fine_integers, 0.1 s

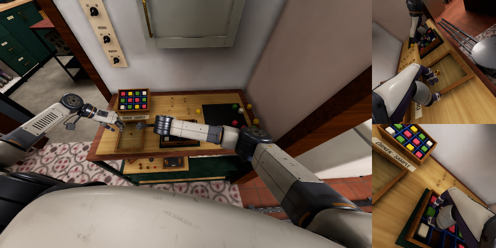R 471 192 56, 0 0 -100, 97 24 0, 12, tips 15 27 124, 15 65 125, 7 44 67, -10 41 60, -22 40 54. L 412 459 70, 0 0 -100, -32 95 0, 25, tips 14 -27 124, 24 -67 125, 7 -67 126, -10 -40 66, -21 -39 60. Base. Camera 121 13 643, 57 12 -81, 20 -98 0
47096,19193,5580,-19329,-24753,30,1190,1506,2722,12428,1515,6472,12523,689,4352,6717,-1006,4134,6025,-2183,4046,5446,41215,45877,6998,-5056,30975,14,2531,1450,-2674,12428,2369,-6713,12536,681,-6698,12558,-973,-3995,6635,-2118,-3881,5983,0,0,0

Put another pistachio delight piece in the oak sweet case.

47079,19236,5542,-19302,-24773,7,1364,1508,2523,12430,1519,6681,12527,682,4352,6706,-1015,4156,6016,-2149,4045,5439,41199,45924,6959,-5057,30977,0,2560,1460,-2653,12431,2367,-6775,12536,678,-6705,12555,-980,-3992,6564,-2095,-3874,5985,-2,10,1
